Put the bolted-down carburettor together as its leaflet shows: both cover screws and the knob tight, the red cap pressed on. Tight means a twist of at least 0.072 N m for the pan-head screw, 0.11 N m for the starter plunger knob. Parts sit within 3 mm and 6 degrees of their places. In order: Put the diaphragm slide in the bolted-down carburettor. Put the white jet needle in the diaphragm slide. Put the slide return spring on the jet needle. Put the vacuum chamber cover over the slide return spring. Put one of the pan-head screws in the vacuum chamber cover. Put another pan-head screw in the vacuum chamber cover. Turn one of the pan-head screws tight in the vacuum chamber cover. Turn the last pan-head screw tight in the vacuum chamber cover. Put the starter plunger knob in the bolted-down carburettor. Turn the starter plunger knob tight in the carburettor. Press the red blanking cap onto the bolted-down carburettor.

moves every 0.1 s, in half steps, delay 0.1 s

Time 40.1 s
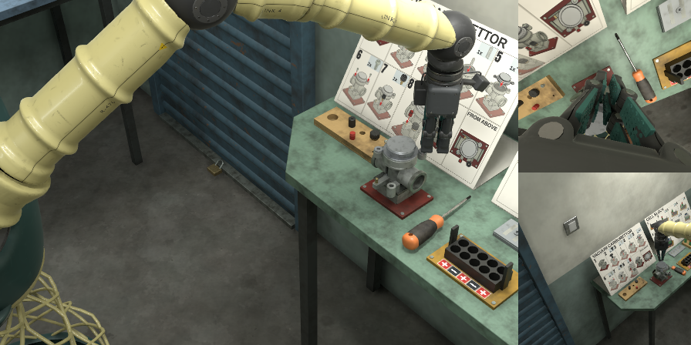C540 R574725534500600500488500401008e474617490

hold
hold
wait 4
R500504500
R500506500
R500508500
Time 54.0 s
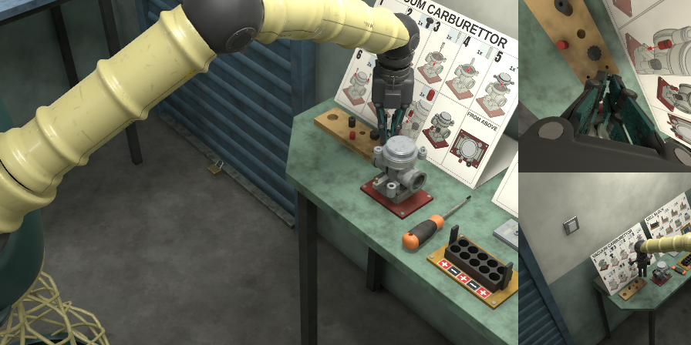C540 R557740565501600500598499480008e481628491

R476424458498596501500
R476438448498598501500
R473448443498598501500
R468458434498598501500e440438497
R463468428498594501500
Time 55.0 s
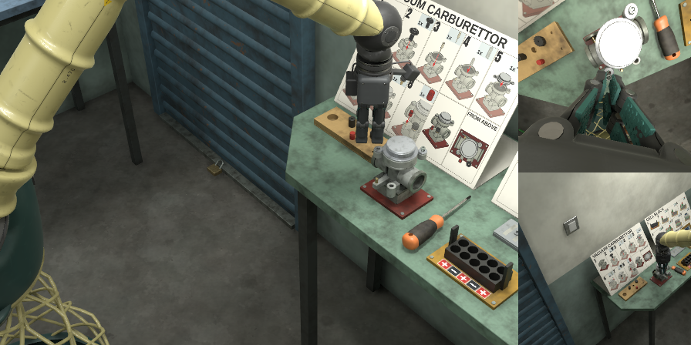C540 R543721537500600500489500401008e454598491

R500504500499502498500
hold
hold
hold
R497500502
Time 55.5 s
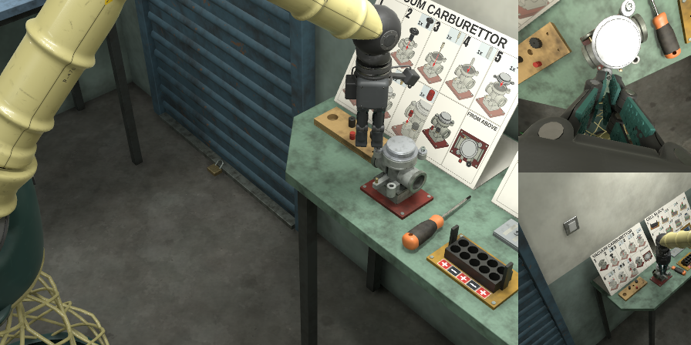C540 R543723537500600500488500401008e453598493

R496502505
R498504504
R500508500
R500510500
R500510500
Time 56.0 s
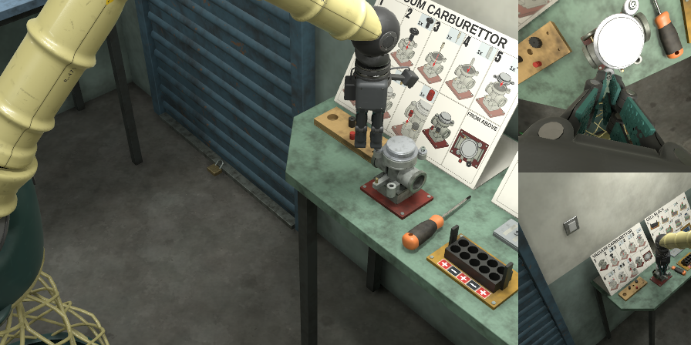C540 R542724538500600500488500401008e454598493

R498510501
R498508501
R500504500
hold
hold
hold
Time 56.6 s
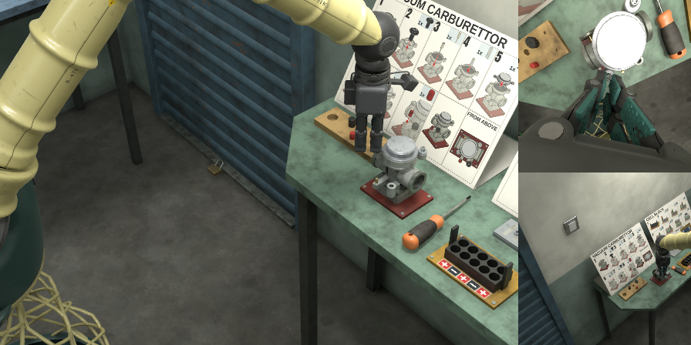C540 R542726538500600500488500401008e455599494

hold
hold
hold
hold
R500498507503534500500
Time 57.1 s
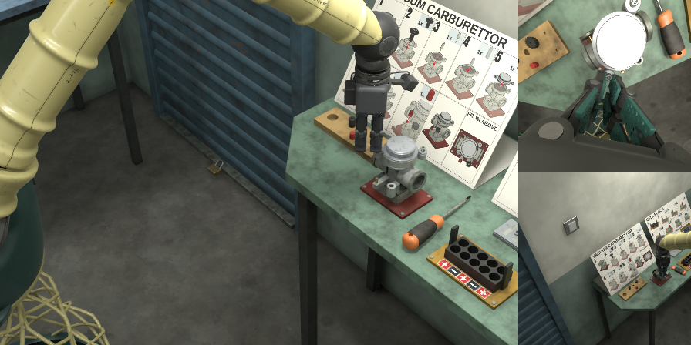C540 R542726538500600499488500401008e455599494

R502498513503568500500
R504500515500582500500
R505500514500570500514
R498498504500508500506
R491498494500440500500
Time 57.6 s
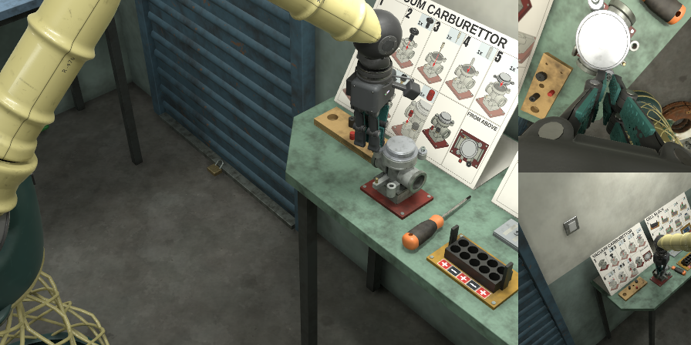C540 R543726540499600501440500420008e451601505

R490498483502408499500
R494498482502404499500
R500498483502404499500
R502500483500404500500
R504500482500404500500e538512417
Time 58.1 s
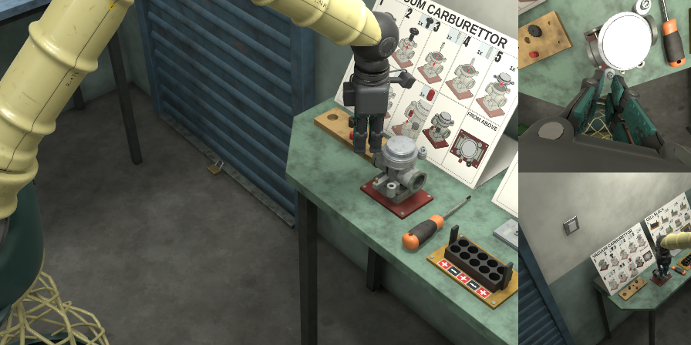C540 R542726537500600501510501400014e456599488

R506500485500418500486
R500500497500490500500
R492500513500566500500
R491500522498604501500
R495500524498612501500
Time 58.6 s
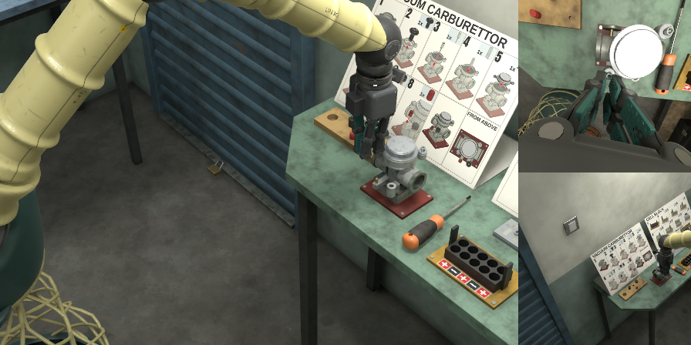C540 R542726535500600501537501407008e459600481

R500500523500614500500
R504500522500612500500
R508500521498610501500
R509500516498594501515
R499500506499518498506
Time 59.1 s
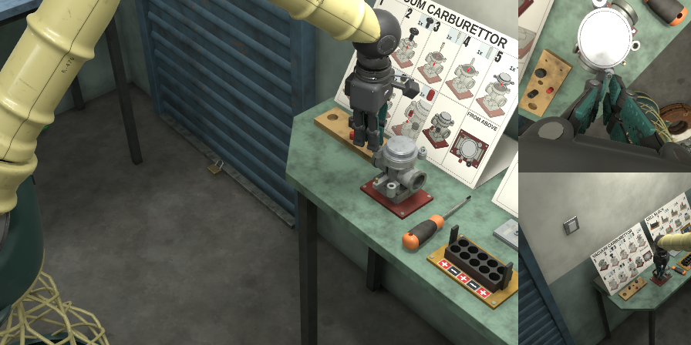C540 R543726540499600501439500421008e450601506

R491498492500436497500e517486445
R490498480502396499500e530482410
R495500476503390500500
R497500482503390500500
R500498483502388499500
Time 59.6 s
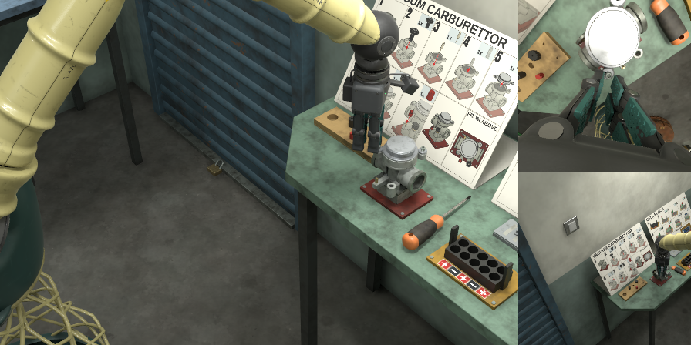C540 R542726538500600500480500402014e454599495

R504498479500390500500
R507500482500406500486
R502500496500482500500
R494500512500564500500
R491498522498606501500
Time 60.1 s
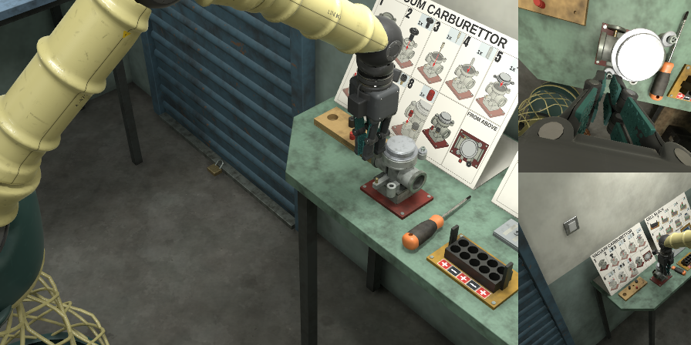C540 R543726534500600501553501415008e461601477

R495498524498612501500
R500498523500612500500e464500589
R502498523499612498500e467506587
R508500521497612500500e469514588
R508498517500596500515e475516576
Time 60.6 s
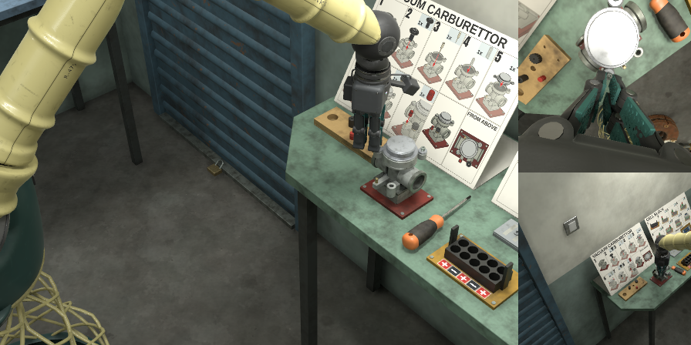C540 R543726539500600501457500410008e452600500

R499498506502520499506e492502516
R491498492502436499500
R490498480502398499500
R493500478502390499500
R497498482500388500500
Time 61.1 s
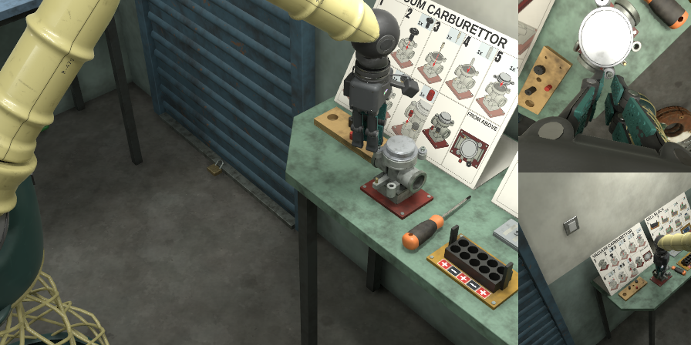C540 R542726539500600501460501408014e452600500

R500498480500388500500
R504500479500390500500
R507502482502406499486
R502500499500482500500e512504479
R492498513500564500500
